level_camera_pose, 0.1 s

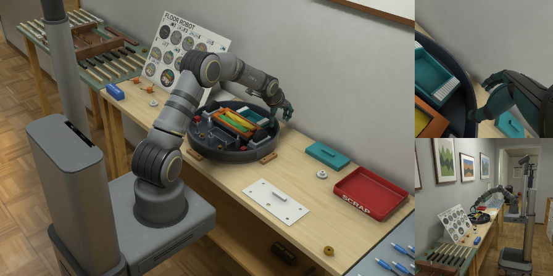R 256 844 1267, -1 100 1, 77 0 64, 56, tips 12 4 104, 18 73 105, 3 73 105. Base. Camera 922, 0 59 81, 100 -1 0
R564711567499600501577500564056t500500500i500500500m500500500 B500500500

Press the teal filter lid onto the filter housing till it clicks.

R581711555499600501576500564056t501501500i500499500
